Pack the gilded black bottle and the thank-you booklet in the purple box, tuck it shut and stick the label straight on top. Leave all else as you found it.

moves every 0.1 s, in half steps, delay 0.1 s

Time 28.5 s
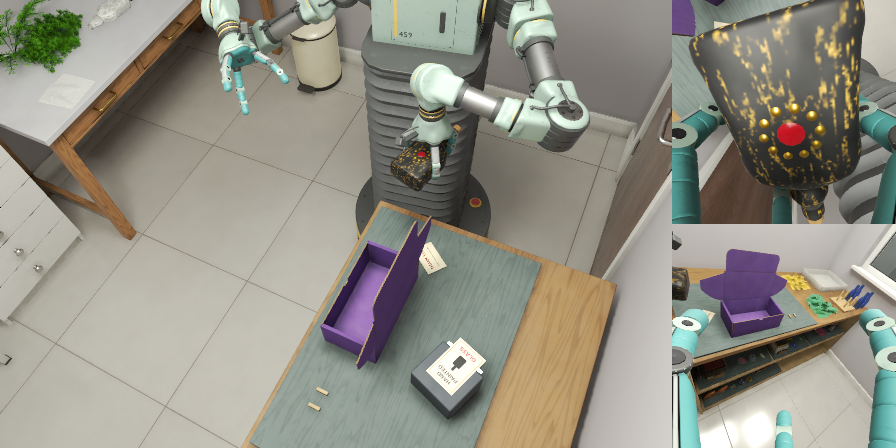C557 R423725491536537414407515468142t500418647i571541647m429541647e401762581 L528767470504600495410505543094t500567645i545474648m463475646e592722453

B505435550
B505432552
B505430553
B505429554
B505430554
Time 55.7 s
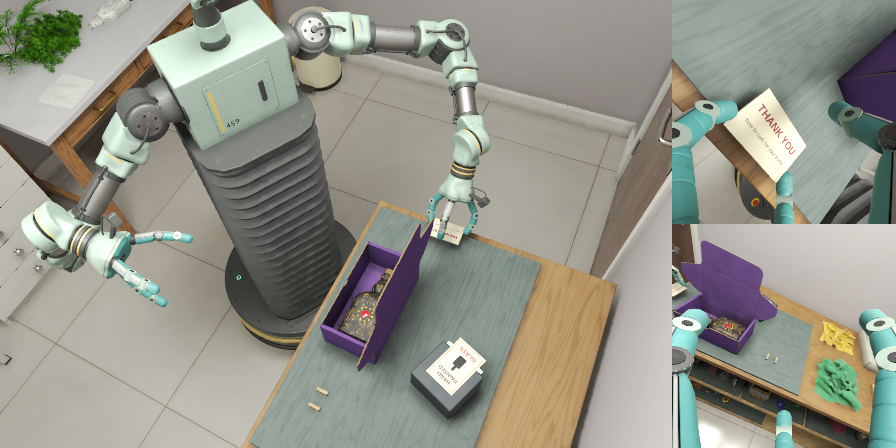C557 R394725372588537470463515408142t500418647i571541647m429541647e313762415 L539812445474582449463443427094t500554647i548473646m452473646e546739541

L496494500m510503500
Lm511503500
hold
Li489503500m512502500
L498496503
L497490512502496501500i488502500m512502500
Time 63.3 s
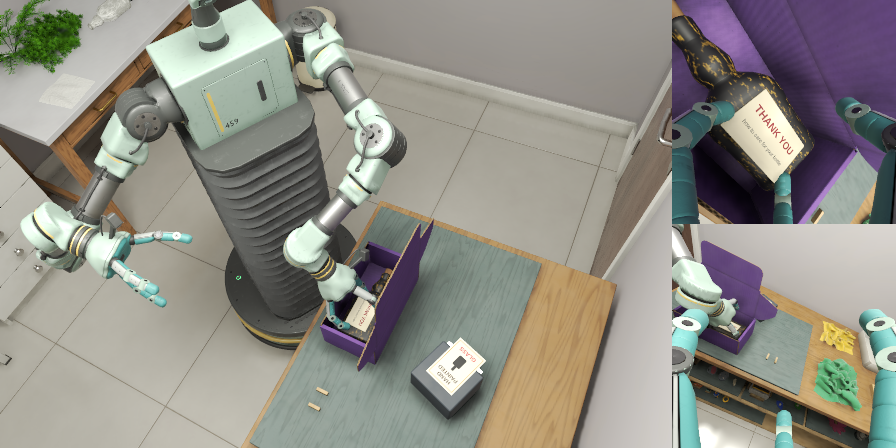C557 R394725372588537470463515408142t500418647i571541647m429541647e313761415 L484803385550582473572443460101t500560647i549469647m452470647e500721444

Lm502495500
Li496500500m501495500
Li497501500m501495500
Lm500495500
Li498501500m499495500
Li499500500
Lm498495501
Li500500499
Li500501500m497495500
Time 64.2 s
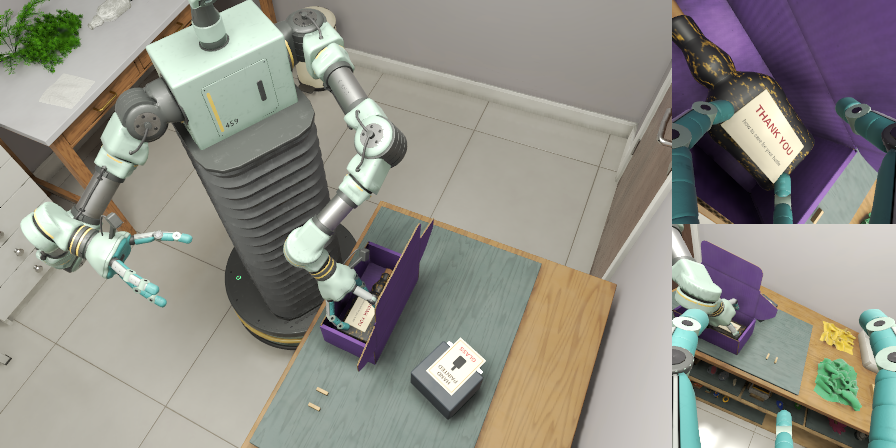C557 R394725372588537470463515408142t500418647i571541647m429541647e313761415 L484803385550582473572443461102t500560647i550469647m451470647e500721444

Li501501500m496494500
Lm495494499
Li501500500
Li501500500m494494499
Lm494494499
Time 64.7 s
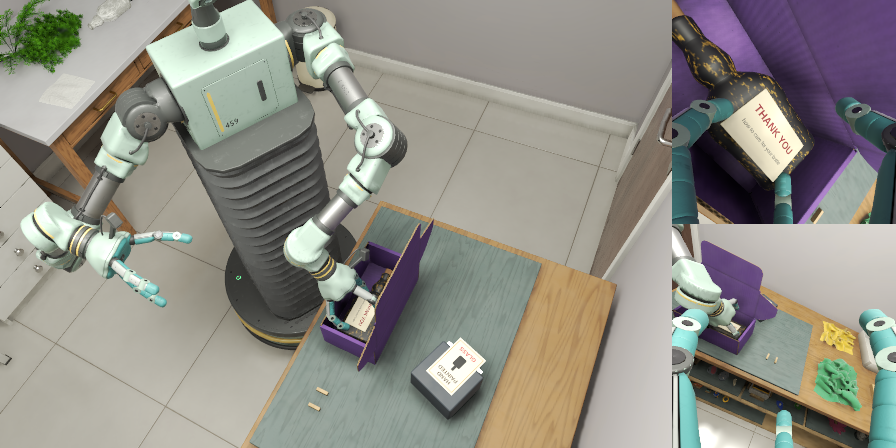C557 R394725372588537470463515408142t500418647i571541647m429541647e313761415 L484803386550582473572443461103t500560647i551470647m450470647e500721444

Li501500500m494494499
Lm494494500
Lm494495500
L501500503m494495500
L501494503
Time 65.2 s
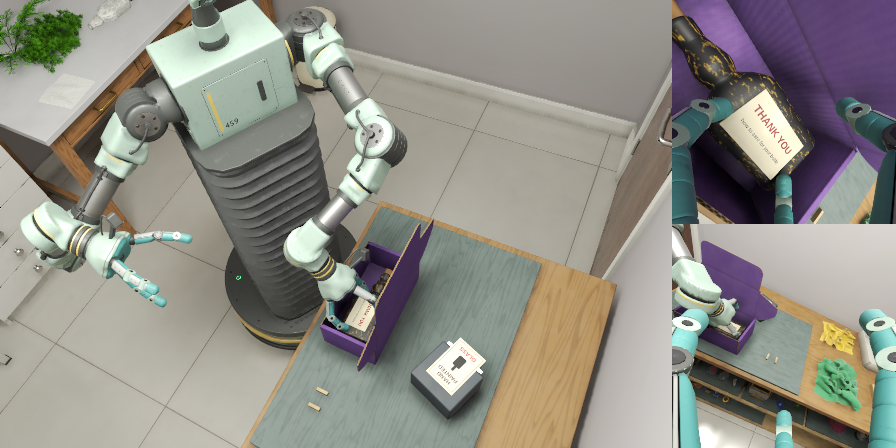C557 R394725372588537470463515408142t500418647i571541647m429541647e313761415 L484803386550582473572443461105t500560647i552470647m447470647e500721444

L501478503
L500454504m496495499
L497428512499500502500m500499500
L493410528495498504500m503504500
L487406553490496508500m504505500
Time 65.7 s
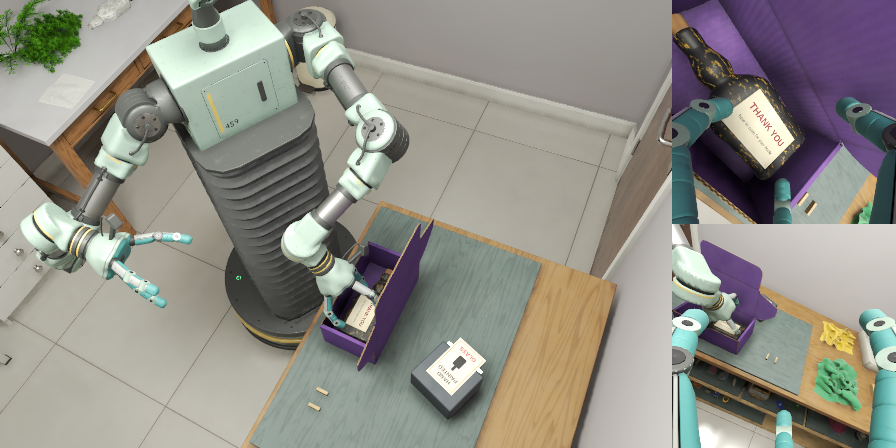C557 R394725372588537470463515408142t500418647i571541647m429541647e312761415 L483793387549583473573444461108t500560647i552470647m444466646e502713445

L482410578487494513500
L483416595484494516500m502502500
L490420606484492519500
L505418608485492517500
L523416602485490517500
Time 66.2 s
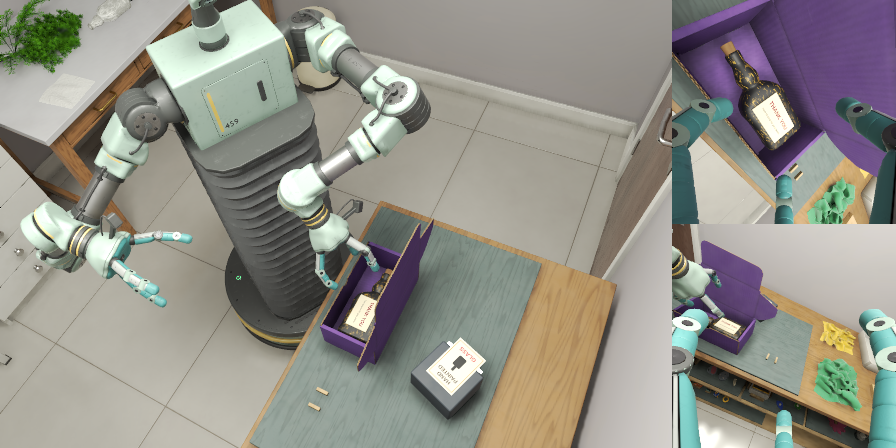C557 R394725372588536470463515408142t500418647i571541647m429541647e313761415 L480775406541584465580448470105t500561647i552470647m447469646e515700454

L545416592486490515500
L566418581486490515500
L584422574486490515500
L598432566489488514500
L608446562489488514500
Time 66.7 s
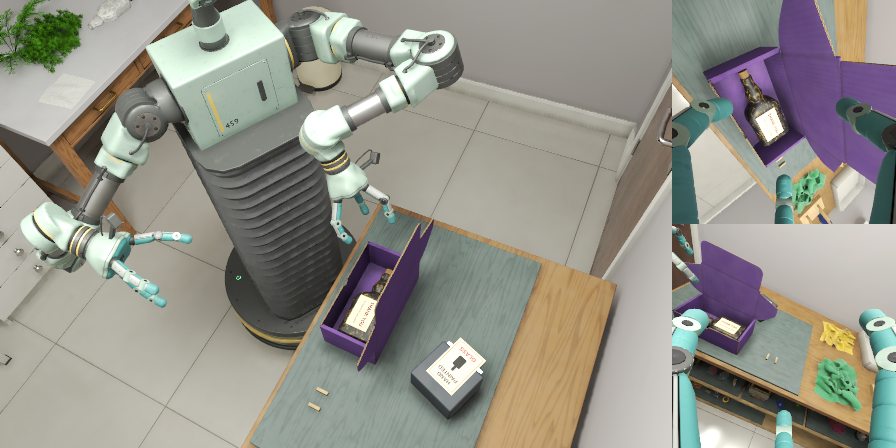C557 R394725372588536470463515408142t500418647i571541647m429541647e313761415 L492759421535584459587455480105t500561647i552470647m447469646e531692472

L614462559490488513500e576508657
L617478561489488514500e567524665
L618492563489488514500
L616506567489488514500
L614522570489488514500
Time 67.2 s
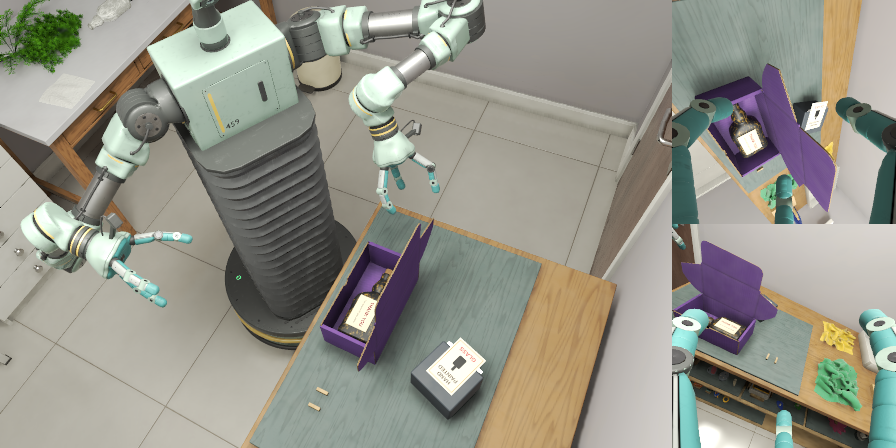C557 R394725372588536470463515408142t500418647i571541647m429541647e312762415 L519754435529584455593464493105t500561647i552470647m447469646e549697514

L606536572491490515500
L597546572490490517500
L578544565491492515500
L556538550491494511500
L532524533
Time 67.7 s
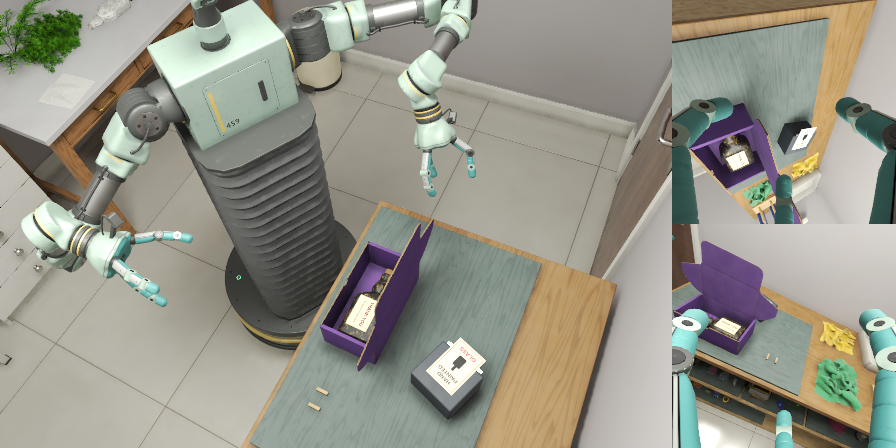C557 R394725372588537470463515408142t500418647i571541647m429541647e312762415 L539763450522584451597475501105t500561647i552470647m447470646e549709545

L514510515498498503500
hold
L499498502
hold
hold
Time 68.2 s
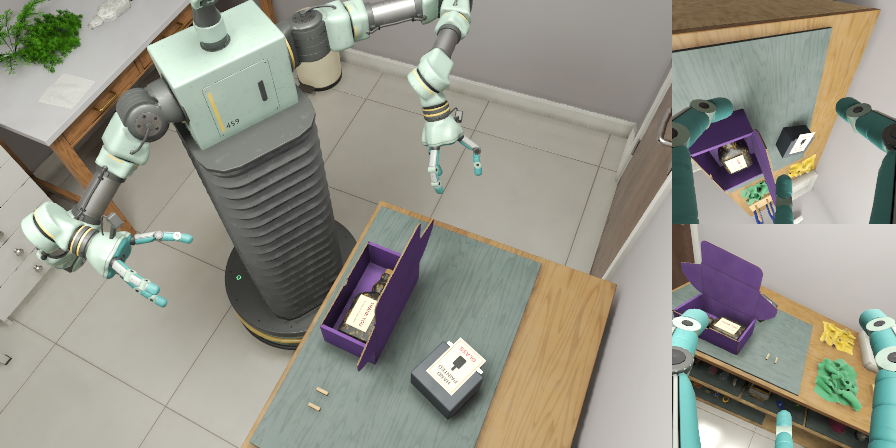C557 R394725372588537470463515408142t500418647i571541647m429541647e313762415 L541764451521584450597477502105t500561647i552470647m447470646e549711548

hold
hold
hold
L497498501
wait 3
B500499501
B502495510
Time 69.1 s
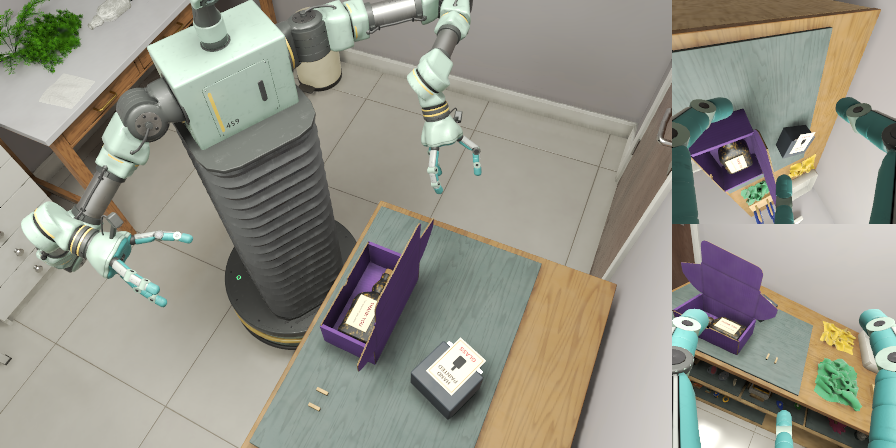C557 R394725372588537470463515408142t500418647i571541647m429541647e312762415 L540764451521584450597477502105t500561647i552470647m447470646e549711548

B505487527
B508479547
B510472561
B512470566
B511471562
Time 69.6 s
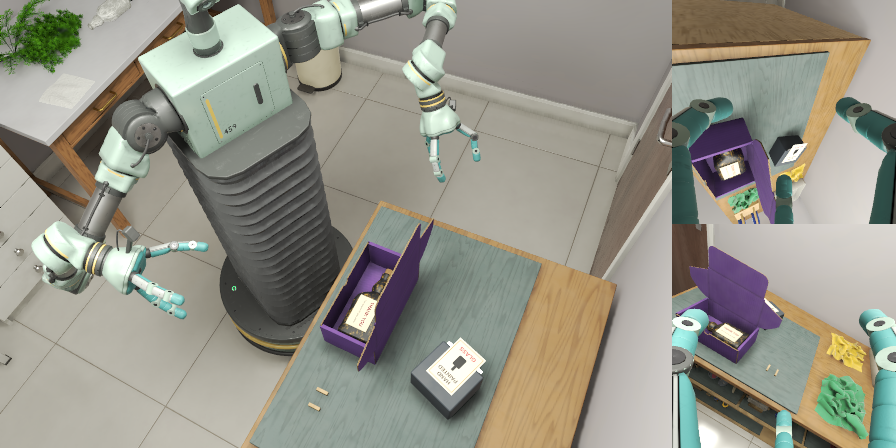C557 R407725364591537482475515404142t500418647i571541647m429541647e319762399 L541765462528584453596477515105t500561647i552470647m447470646e539711557

B509476551
B506484534
B503492516
B504490506
B507478508
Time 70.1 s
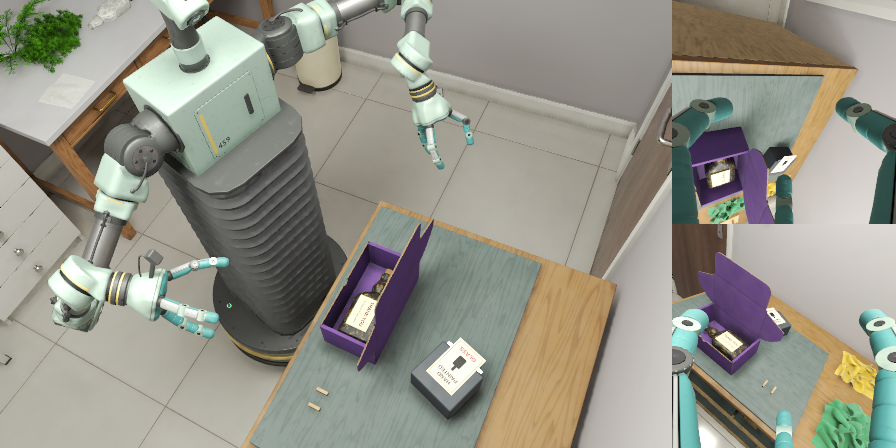C557 R419725356593537494488515402142t500418647i571541647m429541647e330761377 L540764471533584457593477528105t500561647i552470647m447470646e523711568

B513463516
B517450521
B520442524
B521438525
B520441525
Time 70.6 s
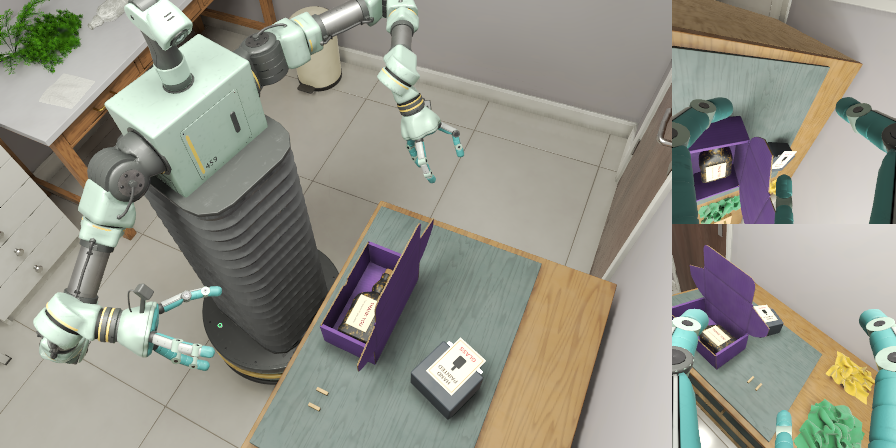C557 R418726334593536501495516401142t500418647i571541647m429541647e327762349 L530764457536584460591477534105t500561647i552470647m447470646e507710551

B518448523
B515459519
B510472513
B505486506
hold
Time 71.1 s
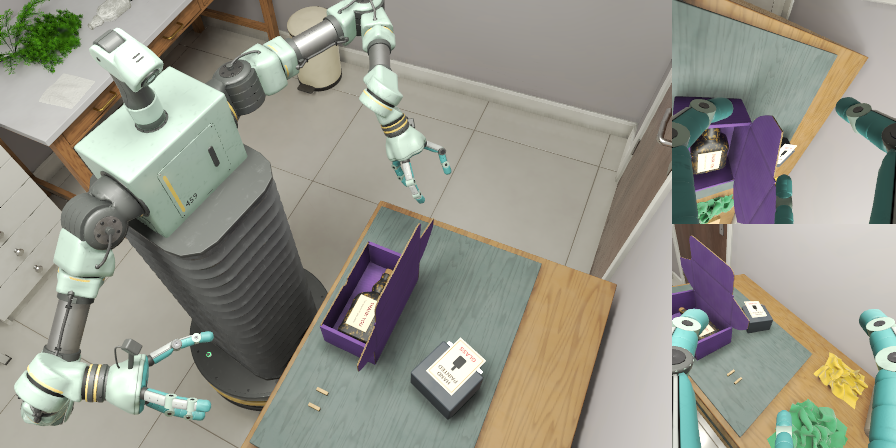C557 R419725318593537506501515401142t500418647i571541647m429541647e327761327 L524764447539584462589477539105t500561647i552470647m447470646e494711541

hold
hold
hold
hold
hold
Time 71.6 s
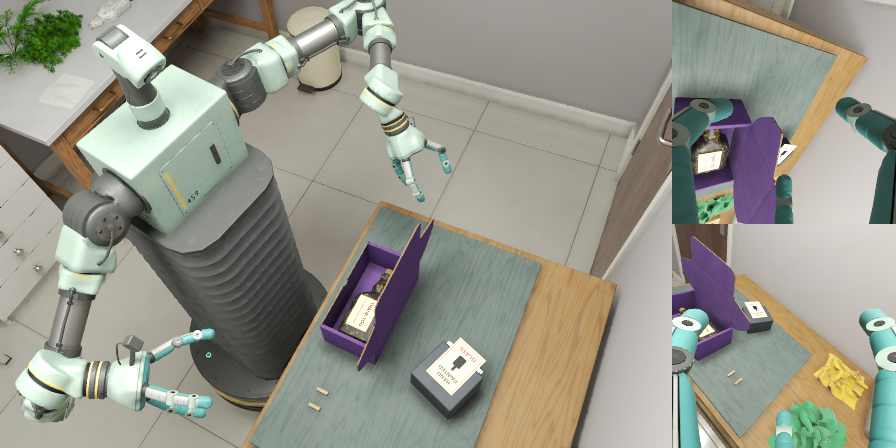C557 R419725319593537506500515401142t500418647i571541647m429541647e327762327 L524764448539584462589477539105t500561647i552470647m447470646e495711540

hold
hold
hold
hold
hold
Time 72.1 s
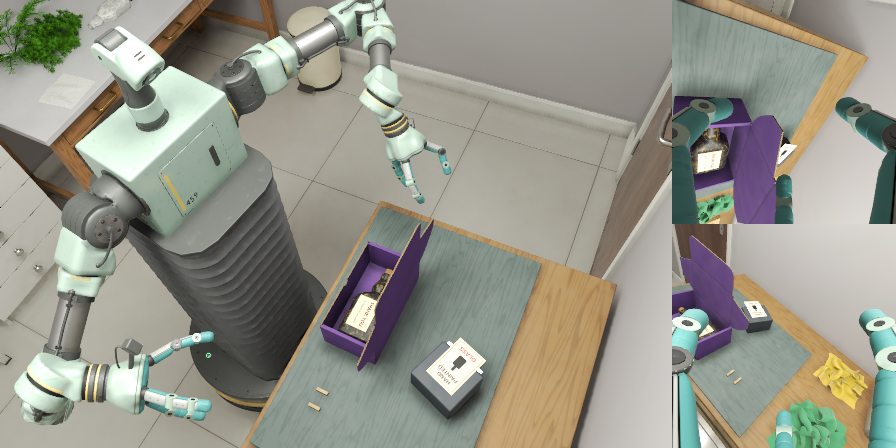C557 R419725319593537506500515401142t500418647i571541647m429541647e327762327 L524764448539584462589477539105t500561647i552470647m447470646e495711540

R503500500500502503500t500502500i498499500m502499500 L499498498502504499500t500498500i499501500m503501500
R504504499500504507500t500506502i492495503m508495503 L498496494505510496500t500497500i496502500m505503500
R510508500501508514500t500503500i498499500m502499500 L498496491511522494500i497502500m503502500
R516512501502510519500t500505501i493496502m507496502 L499496488514530492500t500496500i496502500m505503500
R521512502502512523500t500514503i481489504m519489504 L502498486516536491500i496502500
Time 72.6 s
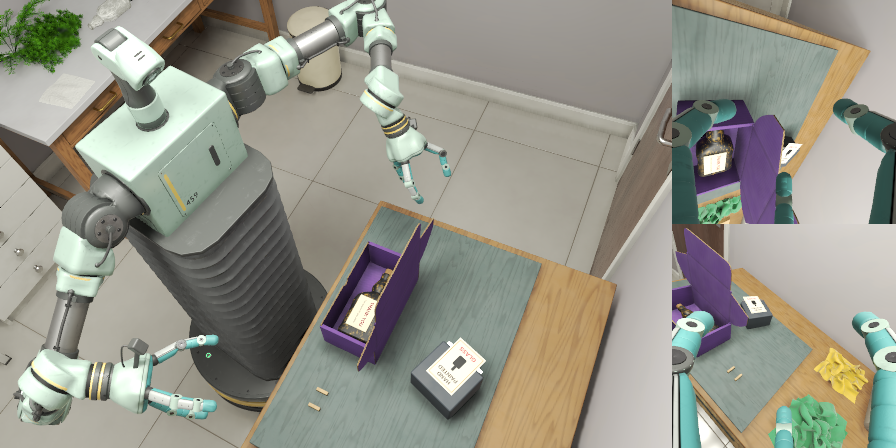C557 R421727318590543503496515401137t500423647i566538648m434538648e327758325 L524764446537585462592473529098t500557647i549472647m451472646e496710539

R521512502502514523500t500503499i499499498m501499498 L502498483517538490500i496502500m505503500
R520512500502516526500t500500498i502501497m498501497 L504498485516540488500t500498500i496502500m504502500
R518514501501518524500t500497497i506504496m494504496 L504498485518540487500t500497500i496503500m505503500
R518514501501518524500t500501499i500500498m500500498 L505498486515540486500t500497500i496502500
R520516503500518523500t500505500i497498500m503498500 L506498485515540486500t500493500i496503500m505503500
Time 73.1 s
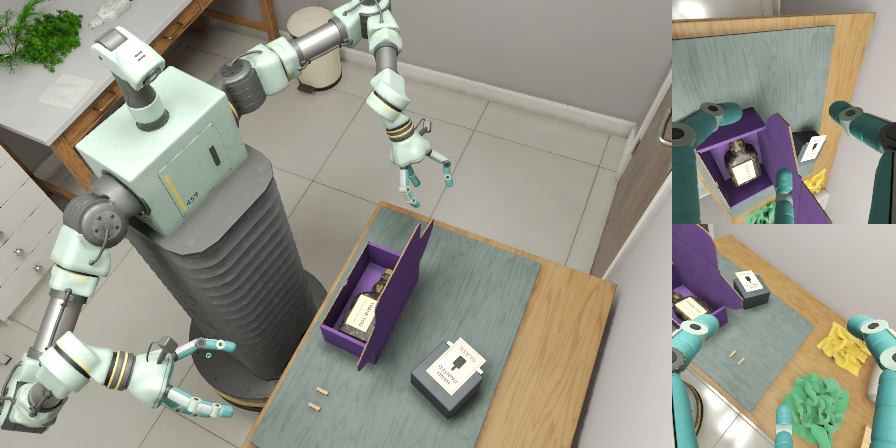C557 R425730318582558494483515403128t500428647i562536647m438536647e327747319 L525764443534586463593464500087t500554647i544475647m457475646e498709536

R521516502500518523500t500505500i498499500m502499500 L508498487515540486500t500496500i496502500
R522518503500520523500t500511501i489494502m511494502 L510498487515542486500t500495500i496502500m504502500
R522518503500522523500t500502500i498499500m502499500 L510500487513542488500t500495500i496502500m503502500
R522520503501522522500t500501500i497498500m503498500 L509500488513542490500t500495500i496502500m504502500e508488487
R524522505500522520500t500499500i499499499m501499499 L508500487511542492500t500495500i496503500m504502500e508488487
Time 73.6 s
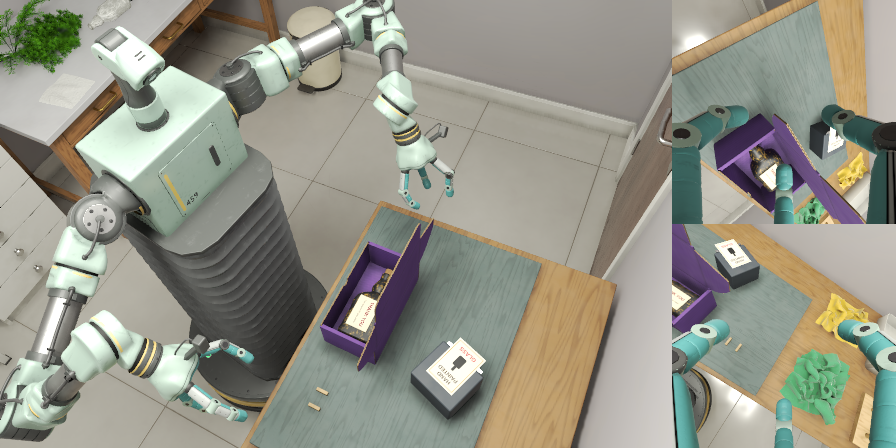C557 R430735318568571483466510406111t500436647i555532648m445532648e335737313 L527765440530587462584457468074t500546647i539478647m462478646e500708532

R526524505499522518500t500502499 L508498487508544491500t500495500i496503500m504502500e506486485
R528526507498524517500t500503499i497498499m503498499 L508500487507544492500t500495500i496503500m504502500e506492488
R530528507498524517500t500505500i497498500m503498500e563472488 L509500488507544492500t500495500i495502500m504502500e506496485
R533532510500526513500t500504500i496498500m504498500e557470490 L508502487506544495500t500495500i495502500m504503500
R536536511501528512500t500504500i496498500m505498500e558470491 L506502488505546496500t500495500i495502500m504503500
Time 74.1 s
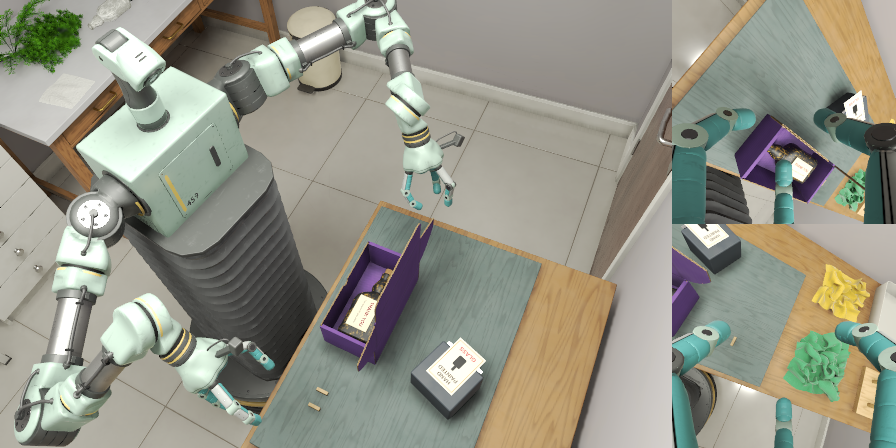C557 R436742318553580471447503415103t500440647i551529647m449529647e351730309 L529765436522589459564456437059t500538647i532481647m468481647e502706529

R539546516502528506500t500503500i496498500m504498500e562482496 L506504488502546499500t500495500i496502500m504503500
R544550519504528505500t500507500i496498500m504498500e562486496 L504504489500546500500t500497499i497502499
R548552527508526497500t500503500i496498500m504497500e558492501 L504506489498546501500t500493498i491505497m508505497
R551550532512522493500t500506500i496498500m504497500e555498504 L503504490496546501500t500495500i496503500m504502500
R549546536516518488500t500502500i496498500m504497500e542500503 L503506490494544502500m503502501
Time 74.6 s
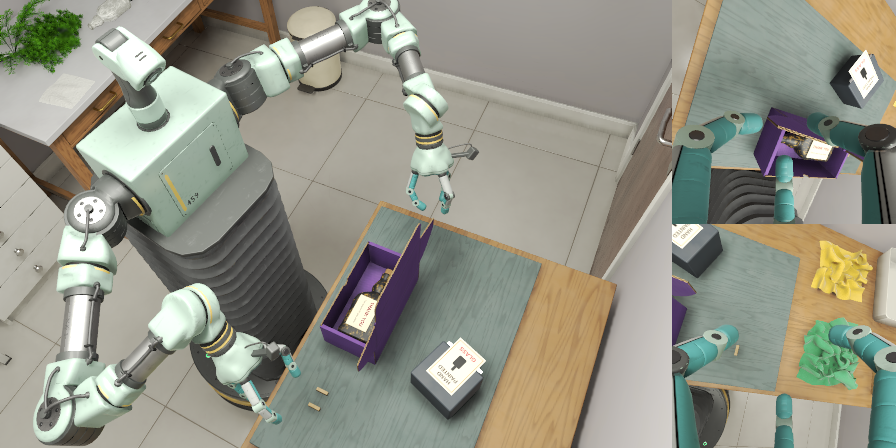C557 R446753323545582464431506428090t500446646i546526647m455526647e363727309 L530767434506589455539456419041t500530645i524486645m475486645e503706527

R548540537520514487500t500506500i496497500m504498500e539506506 L500508490494544502500t500498501i499501501m502500501
R546530535525510486500t500504500i496497500m504498500e532508506 L498508491494542502500t500499500i499500500m501500500
R547524532528506487500t500505500i496497500m504498500e525518506 L498508494492540503500t500495499i493504498m506503498
R544518529529504488500t500505500i496498500m504498500e523524508 L498504497494530502500t500498500i499501500m501501500
R542514526528502491500t500505500i495498500m504498500 L498502497496520501500t500497499i496502499m504503499
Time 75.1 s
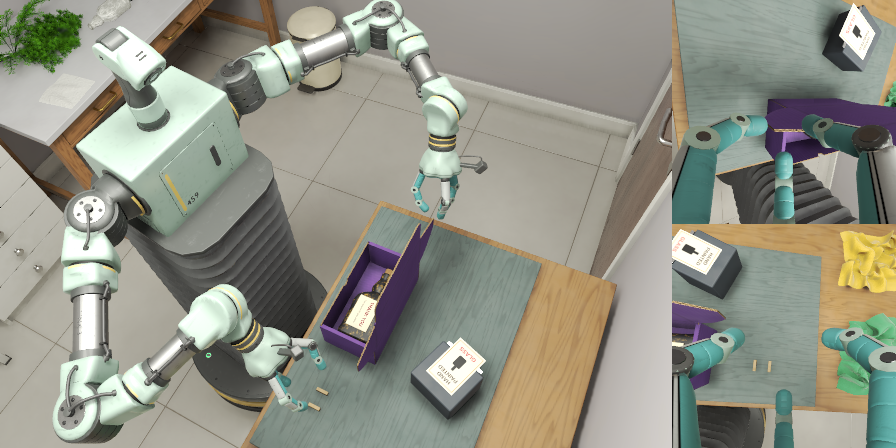C557 R458760330549583475427524436077t500453646i540523647m460523647e370729310 L531769432490586451514452413034t500526646i521488645m479488645e505708523

R538510521530502493500t500505500i495498500m504498500 L496500498498510501500t500501501i502499501m498499501
R537508520529500496500t500505500i496498500m504497500 Lt500500501m499499501
R535508516530498497500t500505500i496497500m504497500 L497496500500502500500
R536508515530498500500t500505500i496497500m504497500
R534508512531498502500t500505500i496497500m505498500
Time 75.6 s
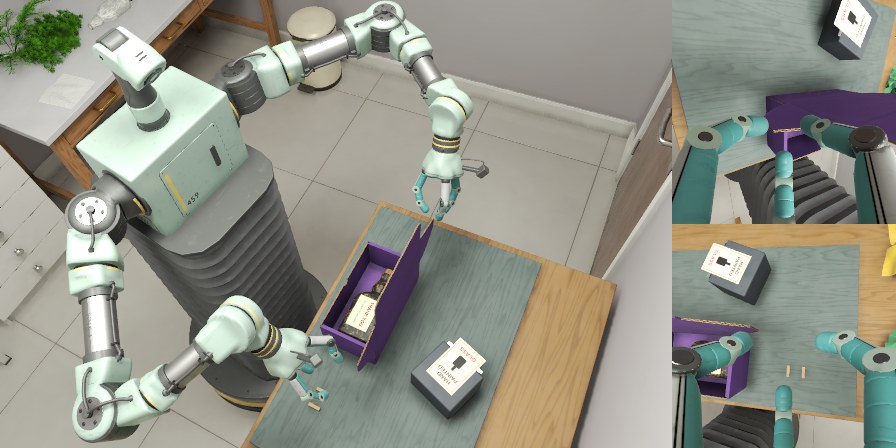C557 R466763335552585494428540443063t500460647i534520647m466519647e375735312 L530770431487586451510452413036t500526647i522487646m478487647e505709523

R534508512530498503500t500505500i495497500m505498500
R533506510529496506500t500505500i495498500m505498500
R531506512528496507500i495497499m505497499
R530508510529496508500t500513496i484491494m516490494
R530510510527498510500t500505500i496497500m504497500
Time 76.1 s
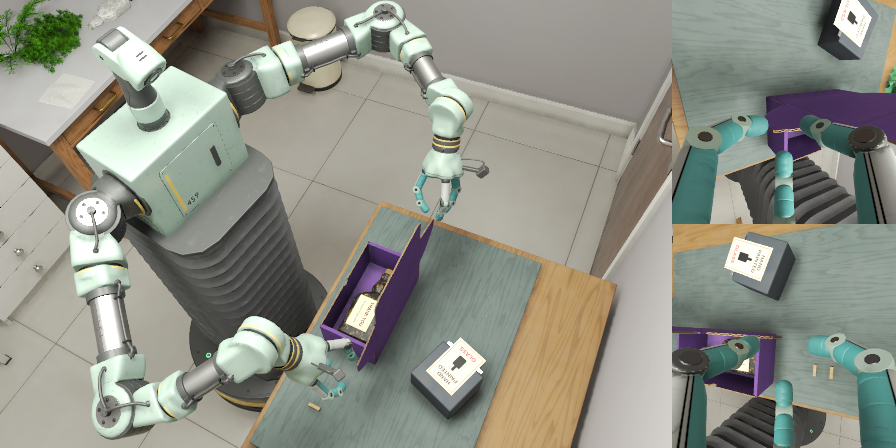C557 R474765338548587514427548451045t500469646i526515646m474515646e381738314 L530770431487586451510452413036t500526647i522487646m477487647e505708523

R529510508527498512500t500503501i498499501m502499501
R527510510525496514500t500500501i499500501m501500501
R526510511525496514500t500512496i485492494m515492494
R520512510522496513500t500503499i496498499m504498499
R514510509518496511500t500511497i488493495m512493495
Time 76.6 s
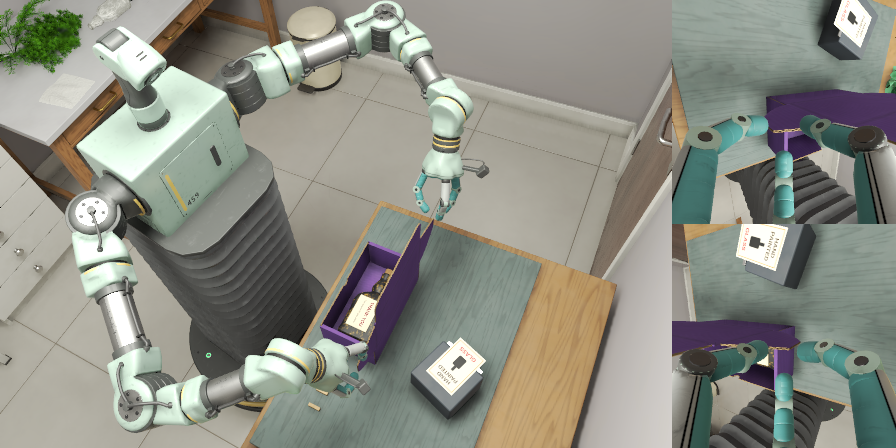C557 R480768340538587533423549459020t500479644i514508643m486508643e390738318 L530770431487586451510452413036t500526647i522487646m477487647e505708523

R509508506512498509500t500495503i508505504m492505504
hold
hold
R496498501502500499500
hold
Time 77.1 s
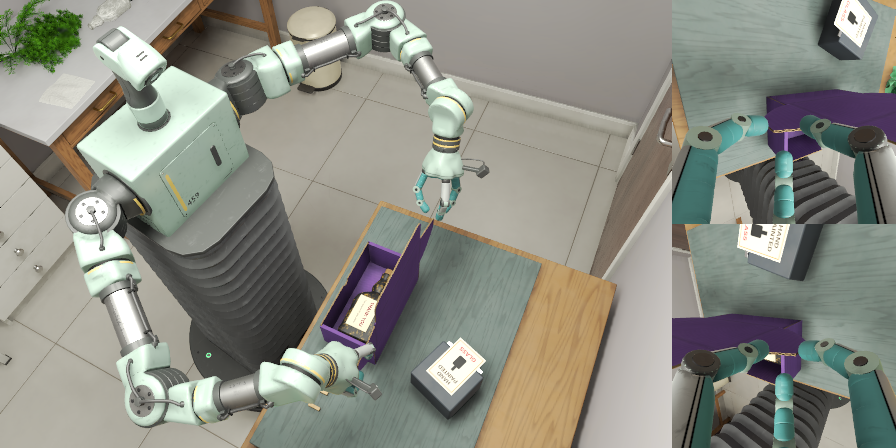C557 R482769341534586538422548461035t500475647i521513646m479513646e393738319 L530770431487586451510452413036t500526647i522487646m477487647e505708523

Ri501500500m499500500
R497498500
hold
hold
R494496499 L496498498
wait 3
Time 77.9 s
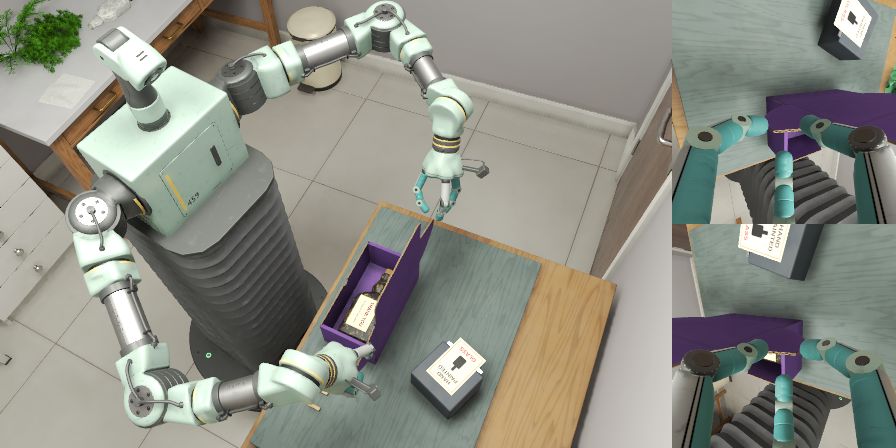C557 R481769341535586538422549461036t500474647i522513647m478513647e393738319 L530770431487586451510452413036t500526647i522487646m477487647e505709523

hold
R499506506 L495504496
R503516510 L491514492
R507534520498500501500 L485532484
R511546524 L480546477500498500500
R510554527500504503500 L478552474501494502500
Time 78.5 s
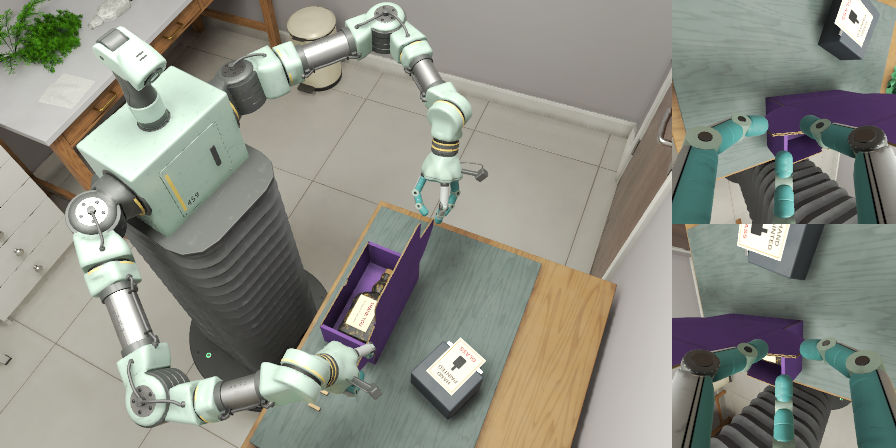C557 R482773343534586538422548461036t500474647i522513647m478513647e394741320 L529773429487586451510452413036t500526647i522487646m477487647e506710521

R508550527501512504500 L478548474502488503500
R504538522503522508500 L481534482504478505500
R499522516503530510500e506526515 L483520490506470508500
R494508509505538514500 L488508497508462511500
R493500508508540514500 L490500500508458514500
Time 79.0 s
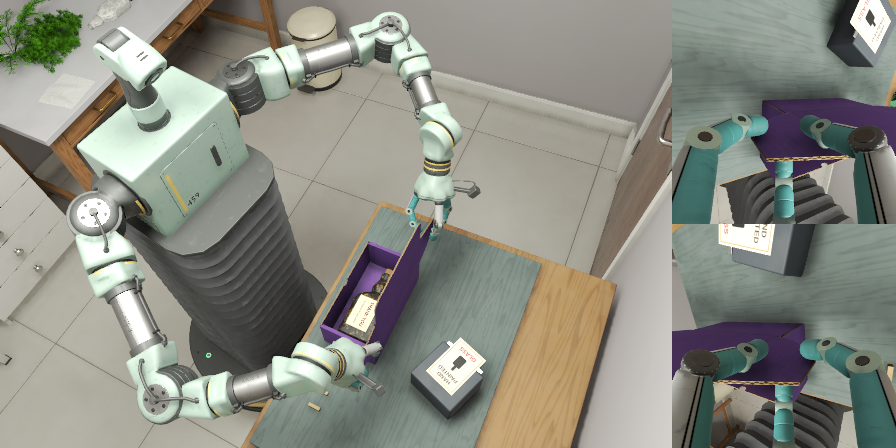C557 R484782348534587535416545470036t500474647i522513647m478513647e395746323 L526782425490587451521454414036t500526647i522487646m477487647e507713518

R494498505509542516500 L493498500509456516500
R494498502509542516500 L494496502508456517500
R494496502509544516500 L494496502508458517500
R492496503509544516500 L492496503508458517500
R491496504509544516500 L491496502509456516500
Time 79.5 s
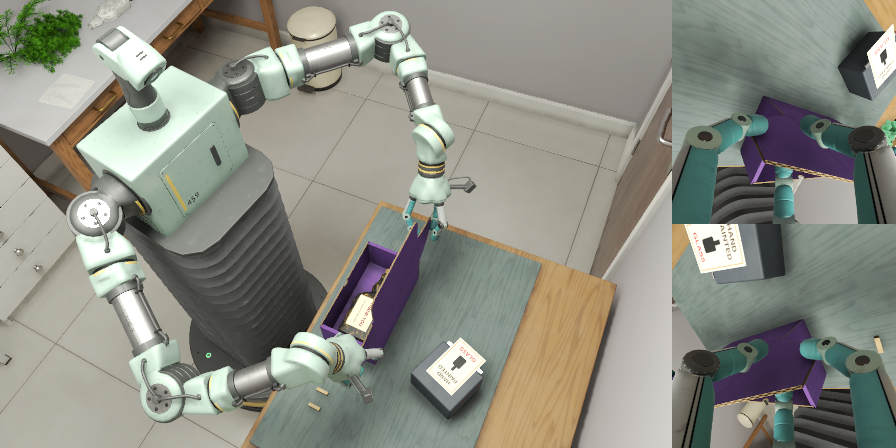C557 R484783348534589530407536501036t500474647i523513647m478513647e395748324 L525783426495589454553463423036t500526647i523488646m477487647e507712518

R491496504508542517500 L488496501509456516500
R490496507505542516500 L486496501511456514500e505488484
R488496511503542518500i499501500 L484496502512458513500
R485496514503542520500 L480496503514458512500
R485496516503542520500e520484503 L477496502516458511500i498498500m500501500
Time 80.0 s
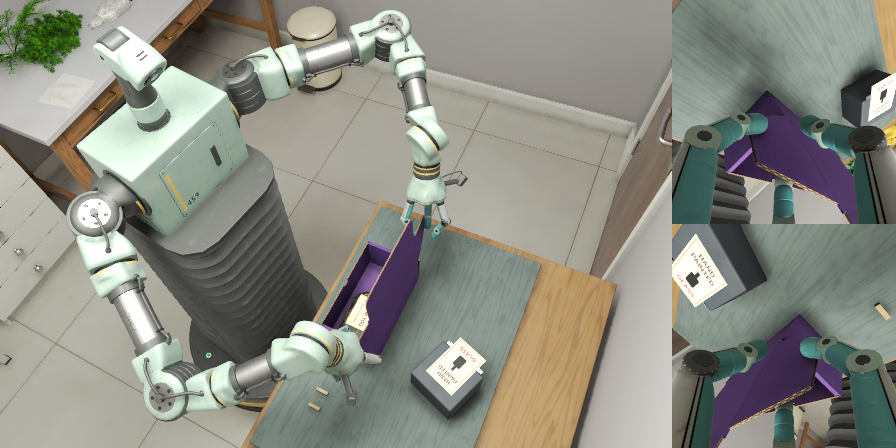C557 R482783350531592523409522536037t500474647i524512647m478513647e397749325 L523782426499592461580477445037t500526647i524488647m478486647e508710516

R483496518501542522500e522480503 L474496502517458512500i497498500
R484496519501542522500i497502500e521474502 L473494500517458512500
R484496519504540522500i496502499e522476503 L474494499516458515500i496498500
R486496518506540521500e524478505 L475496496516458515500i495498500m499502500
R487498520508540521500i496502499m500499500 L475496496513458518500
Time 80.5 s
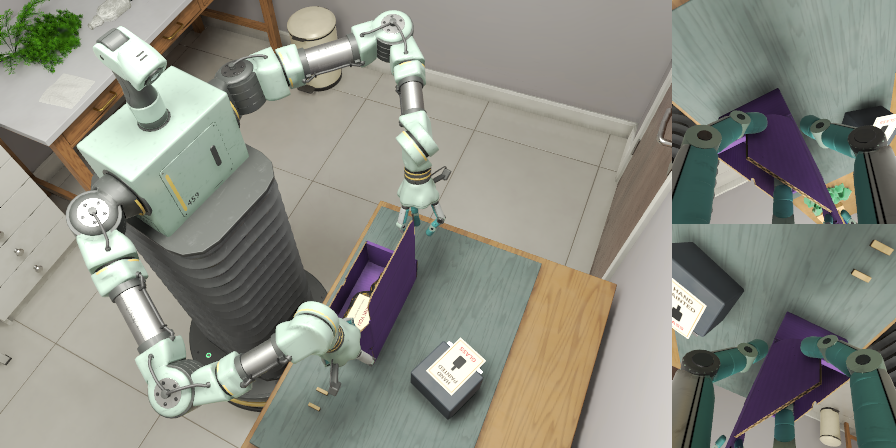C557 R479782353523596516421509560037t500474647i524512647m478514647e400745325 L519782427501596471594489468037t500526647i525488647m478486647e509708512

R490496520510542520500e522490509 L475496494512458519500i495498499m499502500
R490496520513542520500i497502500e520486507 L475496494509458518500m500502500
R490496520514542519500 L477496492510460520500
R492496519515540516500 L478496494507460520500i497498499
R493498520515540516500 L478496491506460521500
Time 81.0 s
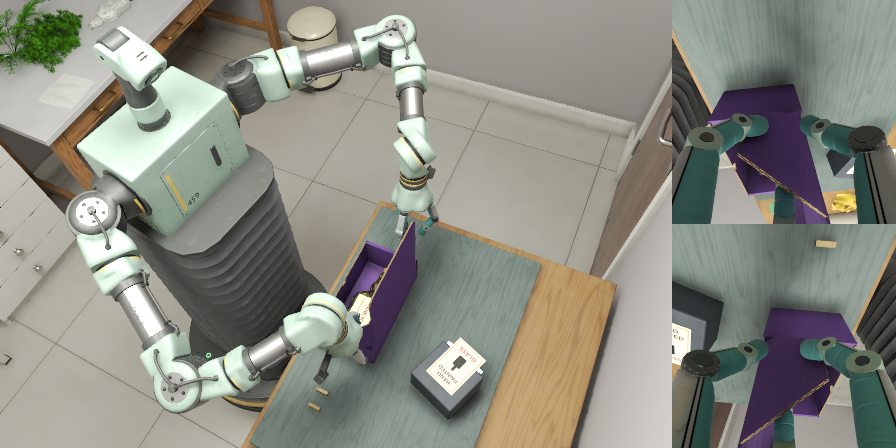C557 R477782357512597519446491583036t500474647i522513647m478513647e404742326 L514782426494598479600506501035t500526647i521487647m477487647e510708506

R496498521516540515500 L478498491502458523500i498498499
R497496520520540513500t500501500i498500500m501499500 L480498490501460522500t500499500i498499500m501500500
R497498520520540510500 L480498490500460523500
R496498521520538510500t500503500i497499500m503498500 L480498490497462520500t500497500i497501500m503501500
R495500524516532505500t500506498i492496497m508496497 L479498488495468516500t500495498i496503498m506503498
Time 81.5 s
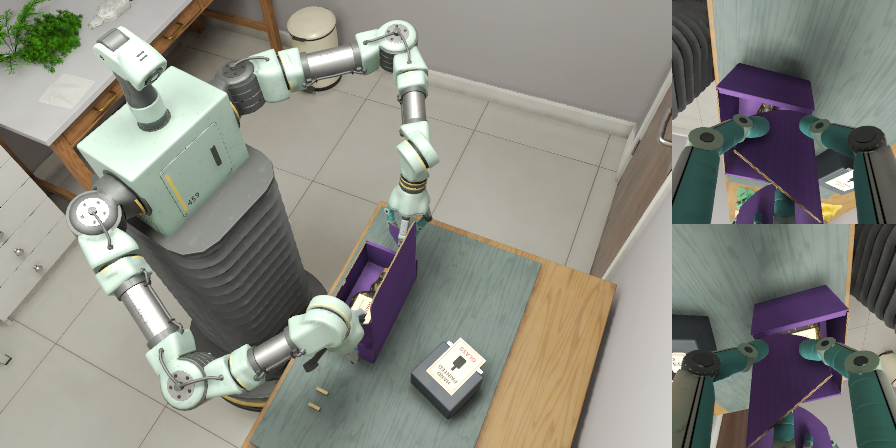C557 R477783362510595529474475593034t500475647i521512647m478512647e405747329 L510783424484596478593522531033t500525647i520488646m478488647e510711506

R495502524514524502500t500514494i483491492m516491492 L476500488493474510500t500491497i491505496m511506496
R494504525512516496500t500520491i475487486m524486486 L474502489492482506500t500488495i486507493m515508493
R492506523508512494500 L473504490491488502500t500489496i486507494m514508493
R492504519505508494500t500491505i509509506m494503504 L478504494493492500500t500492497i488504495m512507494
R492500513504506495500i514512508m490505505 L484502495494496499500t500509504i508491505m494496503
